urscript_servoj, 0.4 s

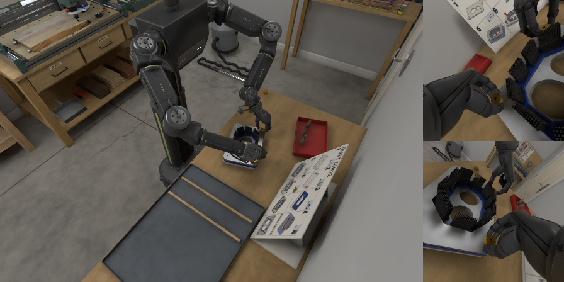R joints 60 29 -87 57 113 -51 -78, 552 -121 903, 0 0 -100, 4 100 0, 19, tips 12 22 105, 20 53 105, 5 54 106, -9 34 55, -18 33 50. L joints 75 22 -122 98 24 -63 110, 488 58 902, 0 1 -100, -100 -1 0, 18, tips 13 -24 104, 20 -55 106, 5 -55 105, -8 -34 55, -18 -33 49. Torso joints 884. Base. Camera 831 -752 1873, -40 48 -78, 80 59 -5
servoj([1.0511, 0.4986, -1.5161, 0.9936, 1.9798, -0.8974, -1.3656]) # right
rq_move(196) # right
set_thumb([0.012, 0.022, 0.105]) # right
set_index([0.020, 0.053, 0.105]) # right
set_middle([0.005, 0.054, 0.106]) # right
set_ring([-0.009, 0.034, 0.055]) # right
set_little([-0.018, 0.033, 0.050]) # right
servoj([1.3053, 0.3849, -2.1316, 1.7115, 0.4212, -1.0963, 1.9257]) # left
rq_move(197) # left
set_thumb([0.013, -0.024, 0.104]) # left
set_index([0.020, -0.055, 0.106]) # left
set_middle([0.005, -0.055, 0.105]) # left
set_ring([-0.008, -0.034, 0.055]) # left
set_little([-0.018, -0.033, 0.049]) # left
set_torso([0.884])
set_base([0.000, 0.000, 0.0000])

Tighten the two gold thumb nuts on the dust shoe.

servoj([1.1586, 0.6166, -1.7941, 1.3005, 1.6222, -0.4274, -0.4197]) # right
rq_move(249) # right
set_thumb([0.014, 0.042, 0.099]) # right
set_index([0.018, 0.044, 0.102]) # right
set_middle([0.005, 0.046, 0.101]) # right
set_ring([-0.009, 0.034, 0.051]) # right
set_little([-0.017, 0.033, 0.046]) # right
servoj([1.3892, 0.4615, -2.2372, 1.6908, 0.3460, -0.6278, 1.5630]) # left
rq_move(247) # left
set_thumb([0.013, -0.035, 0.101]) # left
set_index([0.019, -0.048, 0.103]) # left
set_middle([0.005, -0.048, 0.103]) # left
set_ring([-0.008, -0.034, 0.052]) # left
set_little([-0.017, -0.033, 0.046]) # left
set_base([0.000, 0.000, -0.0001])
